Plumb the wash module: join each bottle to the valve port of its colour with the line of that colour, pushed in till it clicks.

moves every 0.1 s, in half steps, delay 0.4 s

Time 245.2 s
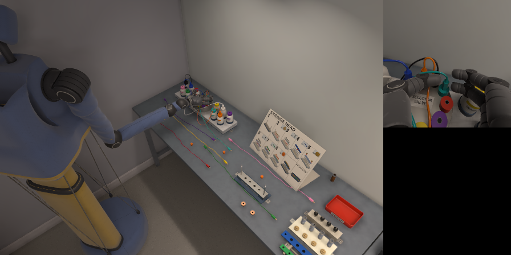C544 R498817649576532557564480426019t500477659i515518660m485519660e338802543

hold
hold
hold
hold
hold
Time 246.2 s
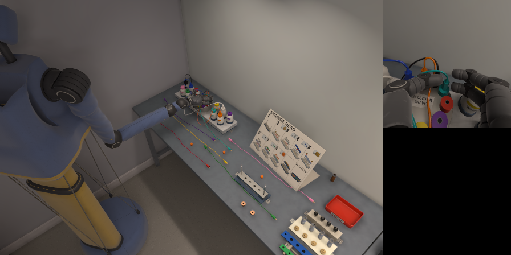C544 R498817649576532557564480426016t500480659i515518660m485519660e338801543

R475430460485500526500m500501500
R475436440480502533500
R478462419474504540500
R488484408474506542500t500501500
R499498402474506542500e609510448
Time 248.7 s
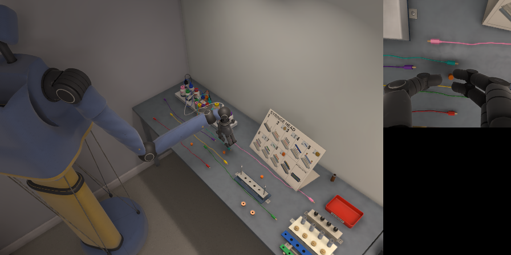C544 R521833544500600501561501421019t500479659i515520660m485520660e401794506

hold
hold
hold
hold
R499500515500504500500
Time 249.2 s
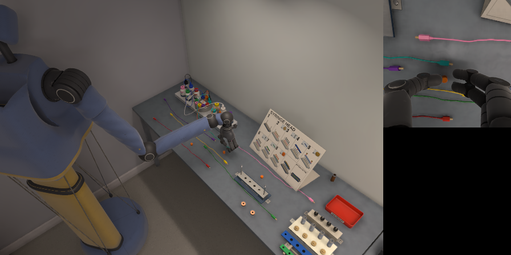C544 R522838542500600499561499421019t500479659i515520660m485520660e401794506

R500508531500508500500
R503516540500508500500
R502522536502508500500
R500526527
R499526513500502498500
R499518504500502498500
R498510500
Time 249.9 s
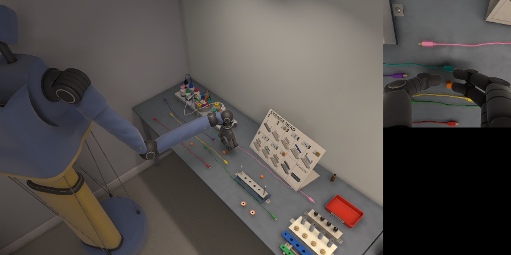C544 R523841549499600499557500418019t500479659i515520660m485520660e402793511

R498504498
hold
hold
hold
hold
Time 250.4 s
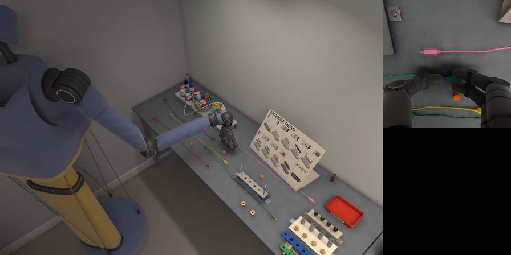C544 R523847552500600499555500417019t500479659i515520660m485520660e401793513

hold
R498498498
R498500498
R498502498
hold
R498500498
R501502496
R508500490i500500499
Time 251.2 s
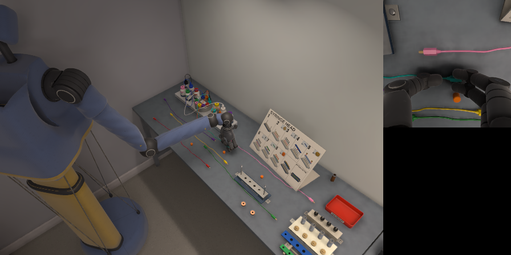C544 R523848552500600499555499417019t500479659i515520660m485520660e401793513

R515500483
R521500475t500499500
R524500470
R526500468
R523500473t500500501i500501501
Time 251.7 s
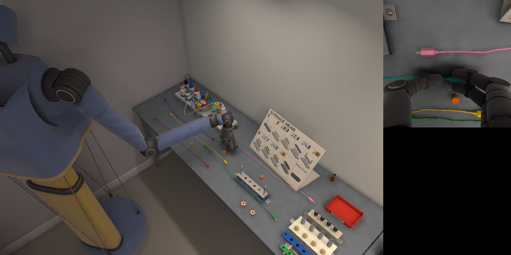C544 R525848550500600499555499417019t500479658i515520660m485520660e402793514

R518500478
R511500483
R504500491
Ri500501501
hold
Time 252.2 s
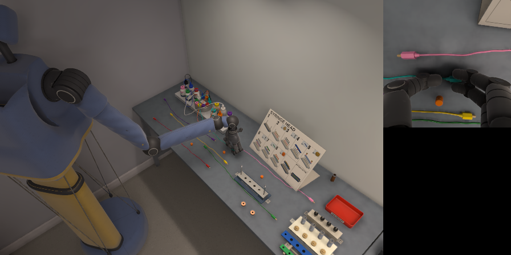C544 R532848544500600499555500417019t500478658i515520659m485520660e407790514

Rt500500501i500501501
R498486498500498500500
R497466497500492500500m500501501
R497454497500476500500
R495452497500454500500
R496460499500440500500m500500499
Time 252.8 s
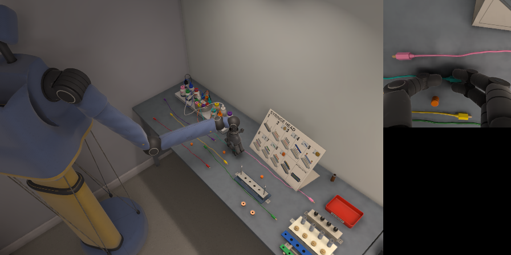C544 R532847543500600499556500417020t500478659i515520660m485520660e408790513

R496474499500434500500
R496484499500432500500i500499500
R496490501500434500500
R498492498500434500500t500500499
R498496498500432500500
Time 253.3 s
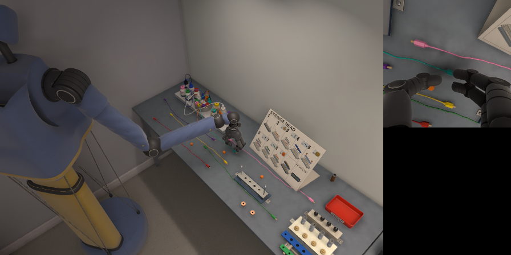C544 R532838542500600499586499448020t500478659i515521661m485520660e407791512

R496498499502434500500
R496500501502434500500
R496502499500438500500
R496504499500442500500
R496502499500452500500
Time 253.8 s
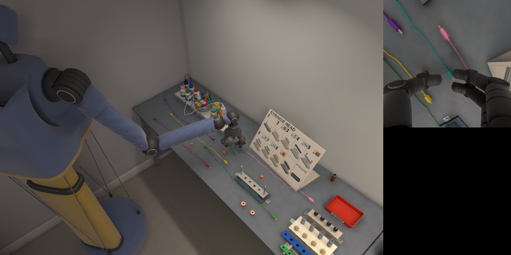C544 R532837542501600499600499510019t500478658i515520660m485520660e405791515

R498500498500466500500
R498498498500480500500
hold
hold
hold
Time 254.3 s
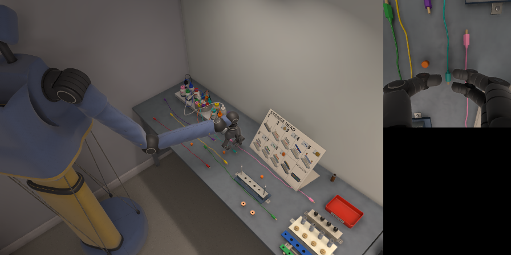C544 R531838543501600500583500556019t500478658i515520660m485520660e404792518

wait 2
R500514500500502500500
R501530504
R500536502500502500500
R500534500502502500500
R498524498
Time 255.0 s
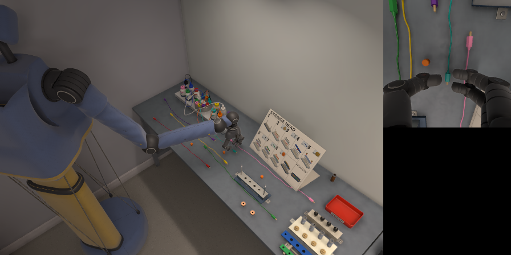C544 R531839543501600500581500558019t500478658i515520660m485520660e404791518

R496514499
hold
hold
Rt500504500i500495499m500496500
Rt500505500
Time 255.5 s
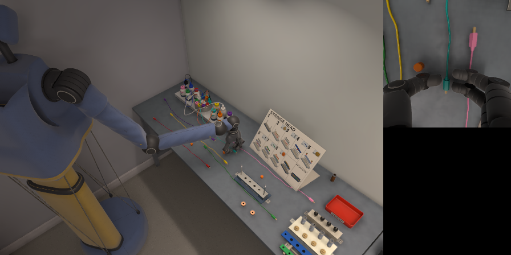C544 R532848543500600500582500557019t500478658i515520660m485520660e404792517

Ri500495500m500496501
Rt500503500i500495500m500496500
Rt500503500i500495500m500495500
Rt500503500i500495500m500495500
Rt500499500i500495500m500501500
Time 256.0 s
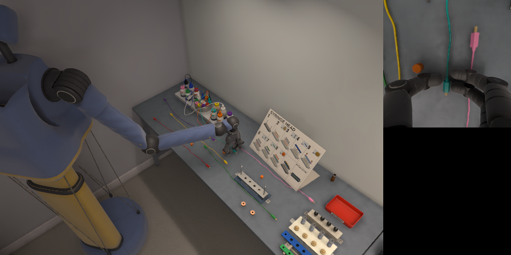C544 R532849543500600500582500557011t500482658i515515660m485517660e404792517

Rt500503498i500498499m500497498
Rm500496498
Ri500499499
hold
hold
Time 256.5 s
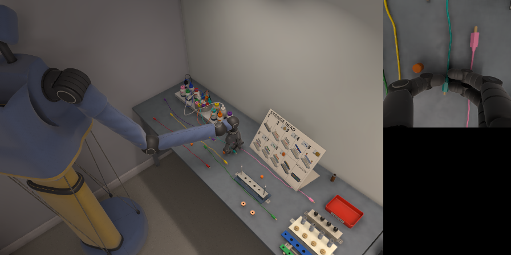C544 R532849543500600500582500557006t500484659i515509660m485514660e404792517

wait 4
Ri500500499m500498499
Rt500499500i500505500m500501499
Rt500495501i500510501m500505500
Rt500494501i500510501m500506500
Rt500495501m500506501
Rm500503500
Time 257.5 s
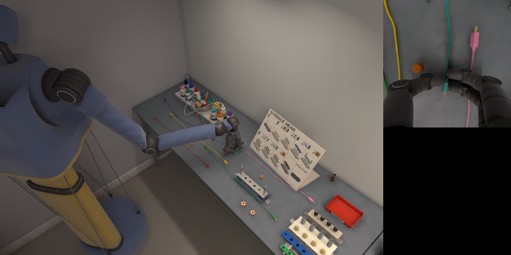C544 R532849543500600500582500557004t500485658i515509659m485513660e404792517

Rt500499500
hold
hold
hold
R498494500
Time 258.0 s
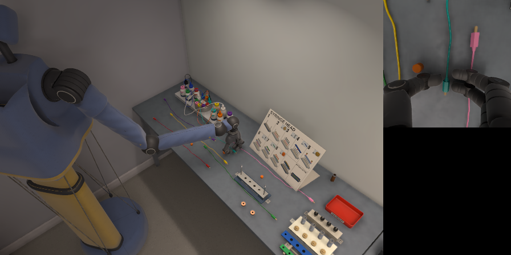C544 R532849543500600500582500557019t500478659i515520660m485520660e404792517

hold
R498490498
R498486498
R498478498
R498468498
R498462498
R496464499
R496472499
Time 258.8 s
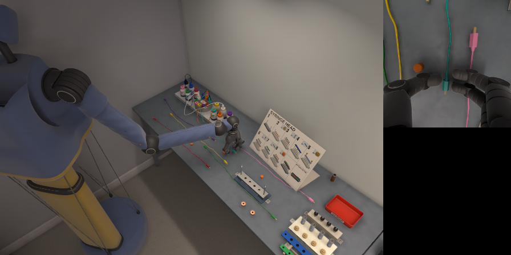C544 R532847543500600500582500557019t500478659i515520660m485520660e404792518

R498482498
R498488498
hold
hold
hold
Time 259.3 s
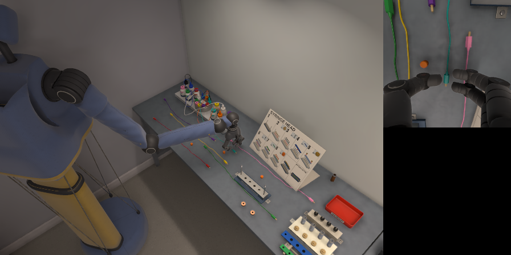C544 R531839543500600500582499557019t500478659i515520660m485520660e404791519

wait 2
R498514500498504498500
R500532500498506500500
R498538498500504500500
R498534498
R496526499
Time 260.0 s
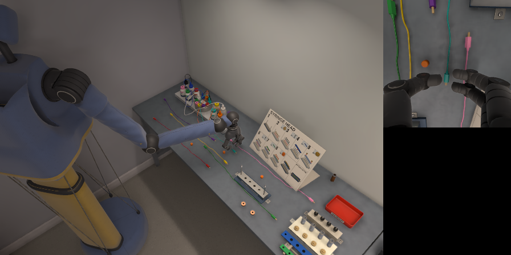C544 R531840544501600500583500556019t500478659i515520660m485520660e404791518

R498514498
R498504498
hold
Rt500505500i500496500m500496500
Ri500495500m500495500
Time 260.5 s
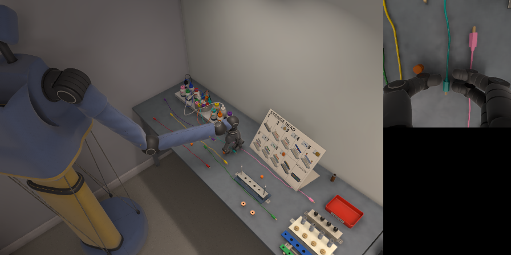C544 R531849543500600499584500554019t500478659i515520660m485520660e404792517

Rt500505500i500495500m500495500
Rt500503500i500495500m500495500
Rt500503500i500495500m500495500
Rt500498500i500495500m500501500
Ri500495500
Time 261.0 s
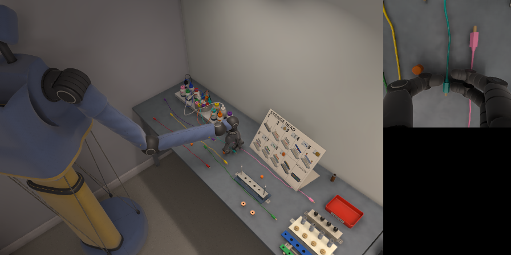C544 R531849543500600499584500554009t500484659i515515660m485516660e404792516

Rt500503498i500498499m500496498
hold
hold
hold
hold
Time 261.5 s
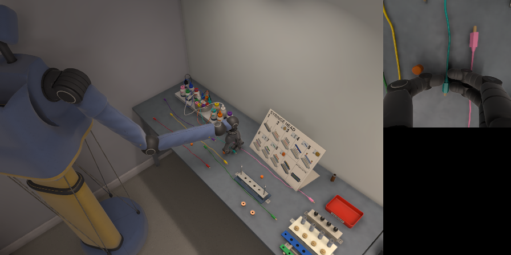C544 R531849544500600499584500555005t500484658i515509660m485514660e403792516

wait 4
R497478503500504498500
R493458508501506496500
R485434524504514491500t500503499i500499499m500497499
R474420540509522484500
R465414555511530477500t500504498i500498499m500496498
R462416559515536474500t500504498
